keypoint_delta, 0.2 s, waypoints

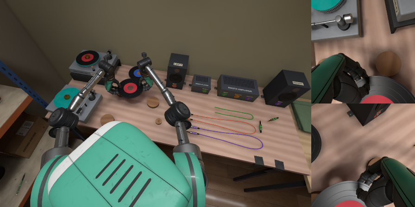R -87 770 656, -59 81 3, 80 58 11, 6, tips 15 38 123, 21 60 126, 4 60 124, -13 58 123, -28 57 110. L -235 767 631, 54 81 21, 81 -57 14, 5, tips 16 -40 122, 21 -61 126, 4 -58 125, -12 -61 121, -28 -57 109. Base. Camera 913, 1 84 55, 100 -1 0

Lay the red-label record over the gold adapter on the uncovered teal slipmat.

R496500500508506501498498500t500506498i499489496m500498499r501495498l500500500 L500501501495503499502498500t499495499i499512496m500503498r500501500l499501500 B509520529
